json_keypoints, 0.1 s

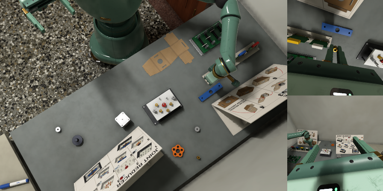R 440 -32 520, 60 78 -14, 79 -57 22, 110. L 418 595 118, 0 0 -100, 72 -69 0, 13. Base. Camera 806 327 1241, -22 -4 -98, -18 98 0
{"right": {"points": [367.3, -125.8, 537.0, 388.1, 5.3, 505.5, 491.1, -68.7, 533.8]}, "left": {"points": [417.9, 594.3, 237.7, 430.0, 583.3, 117.7, 406.4, 606.0, 117.7]}, "base": [0.0, 0.0, 0.000]}

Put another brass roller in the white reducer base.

{"right": {"points": [367.4, -126.2, 536.9, 388.1, 4.9, 505.4, 491.2, -69.0, 533.8]}, "left": {"points": [444.2, 548.4, 249.2, 450.4, 540.2, 129.2, 436.8, 554.9, 129.1]}, "base": [-0.3, 0.1, 0.000]}
